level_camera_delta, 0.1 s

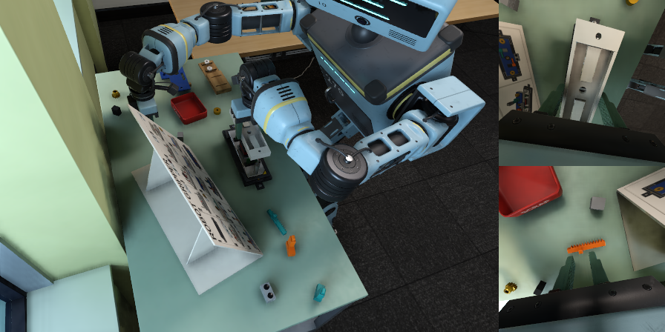R -237 812 723, -1 100 0, 40 0 -91, 27. L 70 752 660, 0 100 0, 94 0 34, 60. Base. Camera 874, 7 81 58, 100 -9 0

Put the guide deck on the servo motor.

R500500500 L500507500500500500490
